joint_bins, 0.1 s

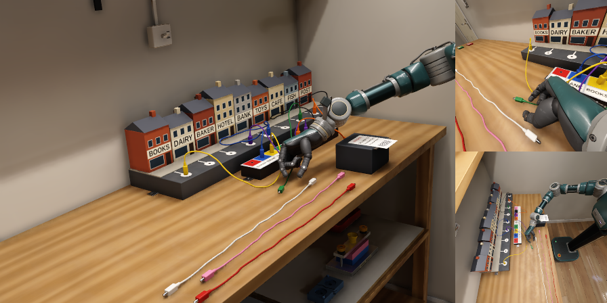R joints 64 34 -90 82 105 -22 18, 569 61 35, -28 66 -69, 93 38 -1, 12, tips 15 27 124, 15 66 125, 6 44 74, -10 40 66, -22 39 60. Torso joints 694. Base. Camera -160 1148 550, 62 -71 -32, -77 -64 -8

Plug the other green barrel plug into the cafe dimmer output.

128 128 128 128 128 128 128 33 128 128 128 128 128 128 128 128 128 128 128 128 128 128 128 128 128 128 128
